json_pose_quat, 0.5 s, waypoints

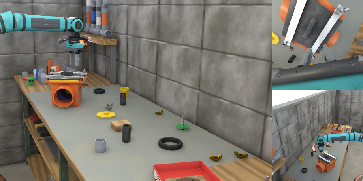R 605 441 225, 0 0 -100, -65 76 0, 40. Camera 780 -1529 547, 9 97 -24, 100 -9 2
{"arm": {"position": [0.605, 0.441, 0.225], "rotation": [0.001, 0.348, -0.937, 0.002], "gripper": 0.040}}

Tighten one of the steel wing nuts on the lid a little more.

{"arm": {"position": [0.662, 0.437, 0.214], "rotation": [0.002, 0.681, -0.733, -0.001]}}
